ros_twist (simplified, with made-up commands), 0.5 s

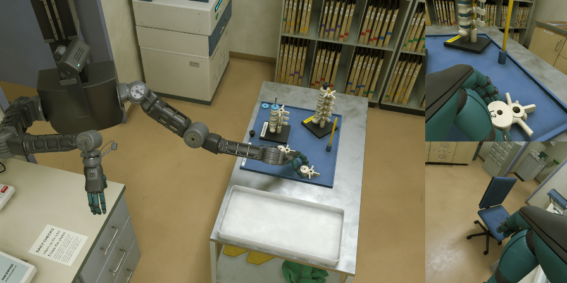R 592 72 326, 3 2 -100, 99 -12 3, 96, tips 15 -12 123, 21 106 124, 4 106 125, -13 107 122. L 401 950 30, 37 50 -78, 80 -60 0, 47, tips 15 -16 124, 24 -77 125, 7 -77 125, -10 -40 66. Base. Camera 1598 290 1604, -68 13 -72, 21 98 -2

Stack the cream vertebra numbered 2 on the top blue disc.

right_twist: {linear: {x: 0.000, y: 0.000, z: 0.000}, angular: {x: 0.00, y: 0.00, z: 0.00}}
right_gripper: {position: 0.096}
right_thumb: {thumb_x: 0.000, thumb_y: 0.000, thumb_z: 0.000}
right_index: {index_x: 0.000, index_y: 0.000, index_z: 0.000}
right_middle: {middle_x: 0.000, middle_y: 0.000, middle_z: 0.000}
right_ring: {ring_x: 0.000, ring_y: 0.000, ring_z: 0.000}
left_twist: {linear: {x: 0.000, y: 0.000, z: 0.000}, angular: {x: 0.00, y: 0.00, z: 0.00}}
left_gripper: {position: 0.025}
left_thumb: {thumb_x: 0.001, thumb_y: -0.024, thumb_z: -0.002}
left_index: {index_x: -0.002, index_y: 0.012, index_z: -0.002}
left_middle: {middle_x: 0.000, middle_y: 0.012, middle_z: -0.002}
left_ring: {ring_x: 0.000, ring_y: 0.000, ring_z: -0.004}
cmd_vel: {linear: {x: 0.000, y: 0.000}, angular: {z: 0.000}}
